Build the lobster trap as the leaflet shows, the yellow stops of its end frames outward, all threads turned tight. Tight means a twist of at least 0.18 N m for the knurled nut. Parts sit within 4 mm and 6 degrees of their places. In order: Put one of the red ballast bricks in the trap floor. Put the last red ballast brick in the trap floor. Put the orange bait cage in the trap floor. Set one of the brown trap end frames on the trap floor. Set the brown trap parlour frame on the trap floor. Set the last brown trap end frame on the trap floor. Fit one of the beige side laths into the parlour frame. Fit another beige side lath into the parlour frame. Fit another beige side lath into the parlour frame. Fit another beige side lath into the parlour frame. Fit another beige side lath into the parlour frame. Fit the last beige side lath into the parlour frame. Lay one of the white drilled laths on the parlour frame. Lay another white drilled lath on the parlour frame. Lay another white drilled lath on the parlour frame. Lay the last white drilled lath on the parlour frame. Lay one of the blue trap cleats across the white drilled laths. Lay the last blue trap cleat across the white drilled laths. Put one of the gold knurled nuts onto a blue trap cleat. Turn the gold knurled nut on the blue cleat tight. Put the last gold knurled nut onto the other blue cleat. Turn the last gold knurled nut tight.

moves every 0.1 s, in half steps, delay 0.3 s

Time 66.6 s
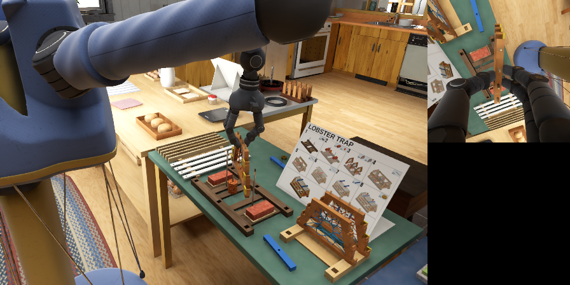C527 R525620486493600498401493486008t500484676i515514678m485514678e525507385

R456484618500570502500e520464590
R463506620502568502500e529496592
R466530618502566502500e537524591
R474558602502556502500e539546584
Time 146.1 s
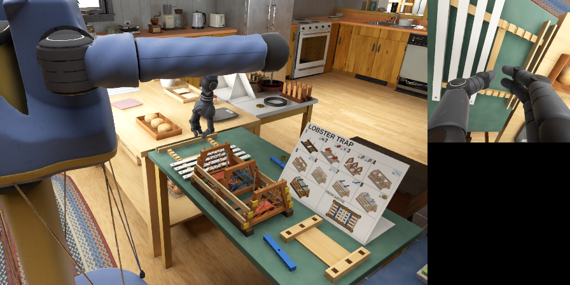C527 R487670606485598512428481567010t500483677i515516678m485515678e540550501

R485540588
R489532561
R495518531
hold
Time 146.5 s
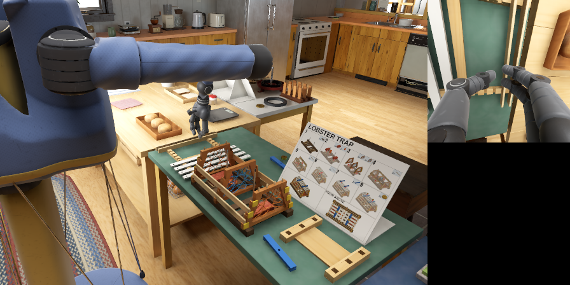C527 R484680629487598516445479581010t500483677i515516678m485515678e531562518

R498502500
hold
hold
hold
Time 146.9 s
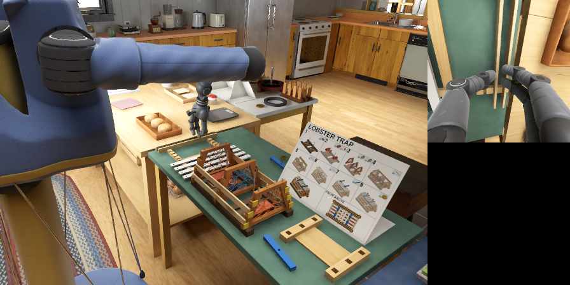C527 R483683635488598517445479581010t500483677i515516678m485515678e527565525

hold
R498502498
hold
R498502498
hold
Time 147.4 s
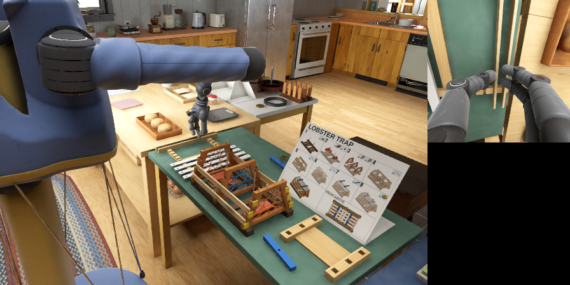C527 R483684635488598518445479581010t500483677i515516678m485515678e527566525

hold
R496516503500502500500
R496530503
R498532500
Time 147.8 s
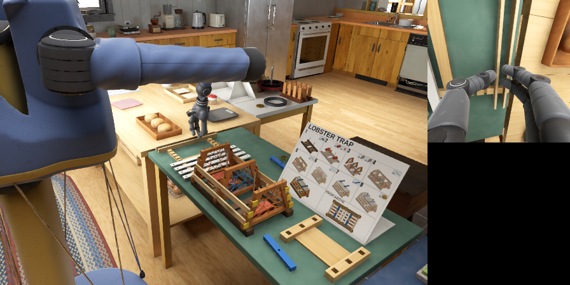C527 R483684635488598518445479581010t500483677i515516678m485515678e527566525

R500522500
R498512500
hold
hold
